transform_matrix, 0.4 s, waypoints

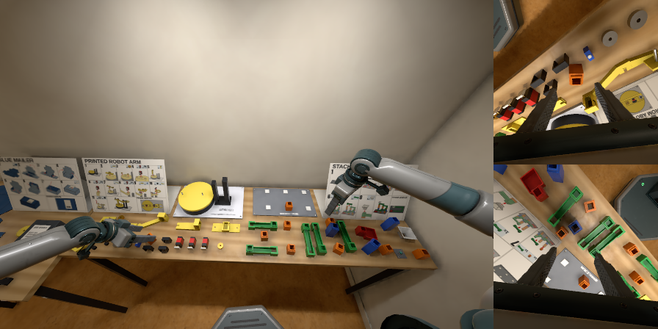R 498 -405 199, 1 0 -100, -52 85 -1, 78. L 486 426 81, 36 -23 -91, 54 84 0, 77. Base. Camera 137 -5 812, 72 -5 -69, -6 -100 0
right matrix: -0.854 -0.521 0.011 0.498 -0.521 0.854 0.001 -0.405 -0.010 -0.005 -1.000 0.199; gripper: 0.078
left matrix: -0.761 0.543 0.356 0.486 0.493 0.840 -0.227 0.426 -0.422 0.003 -0.906 0.081; gripper: 0.077
base: 0.000 0.000 0.000

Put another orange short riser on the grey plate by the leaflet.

right matrix: -0.602 -0.799 0.000 0.398 -0.799 0.602 0.003 -0.439 -0.002 0.001 -1.000 0.176
left matrix: -0.761 0.542 0.356 0.485 0.493 0.840 -0.227 0.426 -0.422 0.003 -0.907 0.082
